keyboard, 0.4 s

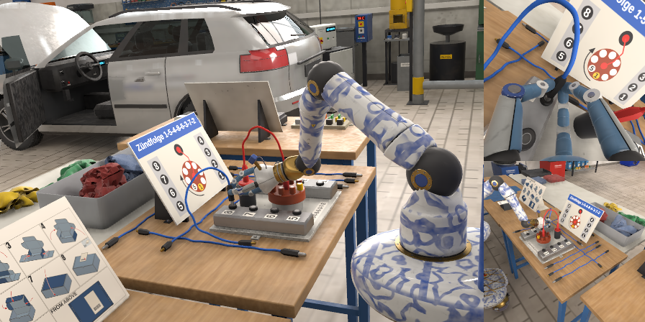R -75 562 1516, -90 34 27, 29 1 96, 7, tips 0 -25 144, 5 0 147, -4 0 146. Base. Camera 1496, -3 30 95, 100 9 0

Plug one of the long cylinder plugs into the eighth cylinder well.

> z3 thumb 0 -17 8 index 19 12 18 middle -20 11 18
